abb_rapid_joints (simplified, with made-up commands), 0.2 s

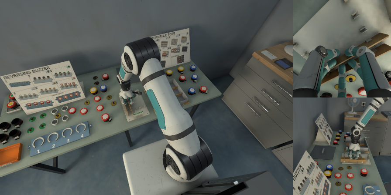R joints -11 51 97 0 32 -82, 598 107 836, 0 0 -100, -5 100 0, 31, tips 0 -24 146, 23 -8 146, 14 19 147, -14 19 146, -22 -7 146. Torso joints 752. Base. Camera 12 164 1687, 54 -19 -82, -33 -95 0
MoveAbsJ [-11.2,50.9,97.0,0.1,32.0,-82.0], v10, fine, tool0;
g_MoveTo 30.9;
Set_thumb [0.0,-23.5,146.5];
Set_index [23.4,-7.9,146.3];
Set_middle [13.7,18.9,146.9];
Set_ring [-14.0,18.9,146.3];
Set_little [-22.5,-7.3,146.4];
Set_torso [751.5];
Set_base [0.0,0.0,0.0];

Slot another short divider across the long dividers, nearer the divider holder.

MoveAbsJ [-11.2,50.8,97.1,0.1,31.9,-82.0], v10, fine, tool0;
g_MoveTo 28.4;
Set_thumb [0.0,-21.5,146.5];
Set_index [22.4,-6.9,146.3];
Set_middle [12.7,16.9,145.9];
Set_ring [-13.0,17.9,146.3];
Set_little [-21.5,-7.2,146.4];
